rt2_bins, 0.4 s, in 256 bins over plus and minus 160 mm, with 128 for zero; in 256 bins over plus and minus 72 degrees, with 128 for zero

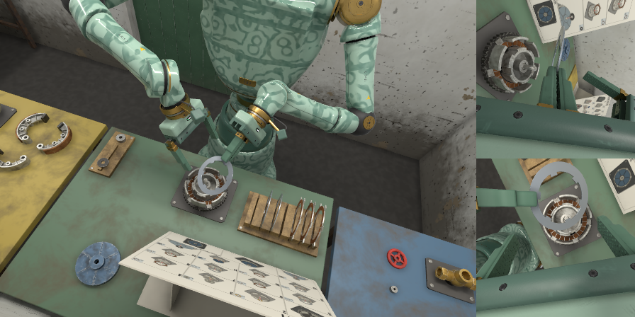R 496 -34 191, 12 46 -88, 97 -25 0, 110. L 480 35 166, 82 -32 -47, 31 -43 85, 2. Base. Camera 884 122 807, -54 -8 -84, -29 95 10

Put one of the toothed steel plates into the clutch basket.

0 128 128 128 128 128 128 0 121 113 98 96 117 137 255 128 128 128
